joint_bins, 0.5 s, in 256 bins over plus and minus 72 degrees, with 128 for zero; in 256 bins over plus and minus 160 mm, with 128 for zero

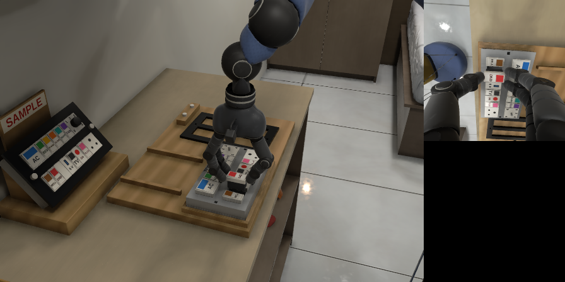R joints 135 5 -124 106 -51 35 -161, 678 103 118, 1 0 -100, 99 -17 1, 40, tips 0 -32 176, 15 30 178, -15 30 178. Torso joints 467. Base. Camera 587 877 697, 16 -83 -54, -98 -18 -1

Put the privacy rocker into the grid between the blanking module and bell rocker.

128 128 128 129 129 126 128 40 128 133 127 128 124 126 128 124 127 128 128 128 128
